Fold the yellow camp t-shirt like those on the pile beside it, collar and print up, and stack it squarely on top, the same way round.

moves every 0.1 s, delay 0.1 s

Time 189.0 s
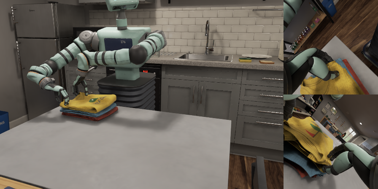C516 R399595531530595489581468451026t513520604i518559605m504558605e354565616 L414595566530595489591468475021t513476604i518443605m503442605e491538543

R494499504500499501500 L494500503t500491498i500505499
R493499504 L493500504t500498500i500501500m500502500
R493499504 L493499504t500502501i500499501
R493499504e496496502 L493499503t500503502i500498501
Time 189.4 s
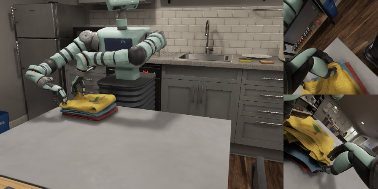C516 R395595532530595490582469452026t513520604i518559605m504558605e352564617 L411595567530595489592468475011t513470603i518447604m503445604e488538544

R493500504 L493499503t500503501
R494499504 L493499503m500501500
R494499504 L493499504
R493499504 L494499504
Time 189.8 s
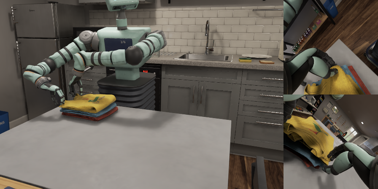C516 R392595533530595490582469452026t513520604i518559605m504558605e351563619 L407595568530595489591468475014t513473604i518446605m503446605e485538546

R493498503 L494498504t500507501i500496501m500496501
R494493503501500502500 L494492504501500502500
R494487503501500504500 L496486504501500504500i500496500
R494483504501500504500 L498482504501500505500m500498500
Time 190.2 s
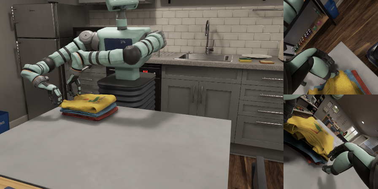C516 R388593535527596490583472452026t513520604i518559605m504558605e349561620 L404593570527596490592471475024t513478605i518442606m503442605e483537546

R494482504502501504500 L499480503502499505500
R494481504503502505500 L501481503502496506500e507499496
R496480504503504506500 L503481502502494507500e510500495
R497479504503505507500 L505481502502493507500
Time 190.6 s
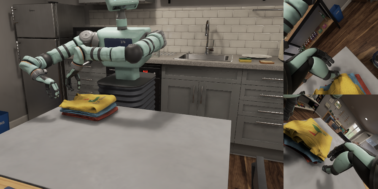C516 R385585536520598493583480448026t513520604i518559605m504558605e345555621 L403585571519598493596480479025t513479605i518441605m503441605e487536544

R497479504503505507500 L506481502502492507500
R498480504503505506500 L508483502502493506500
R498481503503505506500 L510484502502493506500
R499482503503504506500 L512486501501493506500
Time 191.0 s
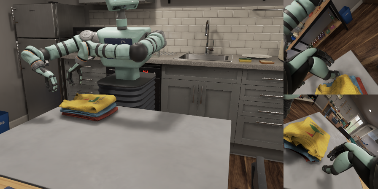C516 R383577538509600496580490441026t513520604i518559605m504558605e342546621 L406578572509600498599491490026t513479605i518441605m503441605e493534541

R501484503503504506500 L513488501501494506500
R501486502503504505500 L513490501501495505500
R502488502502503504500 L512492501501495504500
L508495500501497503500
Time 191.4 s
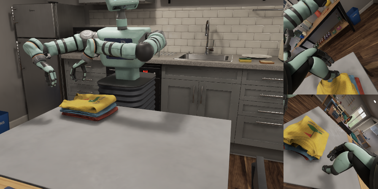C516 R383572538501600500577499436026t513520604i518559605m504558605e341541620 L411574572501600499600499498026t513479605i518441605m503441605e500533539

R501497501500501501500
hold
R501498501
R501497501t500497500i500503500m500503500 L502498501t500503500i500498500m500498500
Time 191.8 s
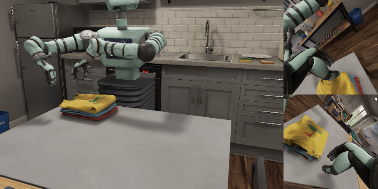C516 R383571539500600500576500435026t513520604i518559605m504558605e341540620 L411573572500600500600500499026t513479605i518441605m503441605e501533539

R501494502t500491500i500508500m500509500 L506493497500499500500t500508500i500493500m500493500
R500491504500501500500t500486500i500514500m500514500 L511488493500498500500t500513500i500487500m500487500
R499490505500502500500t500483500i500517500m500517500 L514486491500498500500t500517500i500484500m500483500
R498489506500502500500t500481500i500518500m500518500 L516485490500498500500t500519500i500482500m500482500
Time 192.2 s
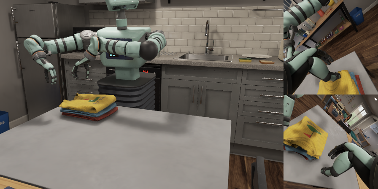C516 R382569540501600500575500434050t513508605i518571606m503571605e340538621 L415569569500600500600500501048t513490605i518430605m503430605e505530538

R498488506500502500500t500481499i500517499m500519500 L517484488500497500500t500519499i500483500m500482500
R498488506500502500500 L518483488500497499500t500514498i500487499m500486500
R497488507500503501500i500506499 L520484487500497499500
R496488508 L521485486500497500500
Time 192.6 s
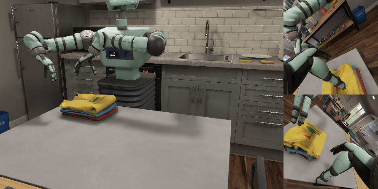C516 R380564542500600500573500431081t513490604i518589604m503589605e338535624 L423563564501600500600499506081t513509604i518411604m503411606e514525537

R496488509500502500500 L522487486500497500500
R496489509501503500500 L523488485500497500500
R495490509501503500500 L524489484500497500500
R495490509500503500500 L525490484500497500500
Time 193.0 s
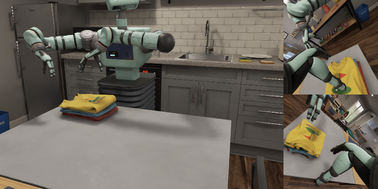C516 R378560546500600500570500429081t513490603i518588604m503590605e336532627 L433558557500600500599500510081t513510603i518411604m503410606e526522538

R495490510500503500500 L525491484500497500500
R494490510500503500500 L525491483500497499500
R494491511500503500500 L526491483500497499500
R494491511500503500500 L526492483500497500500
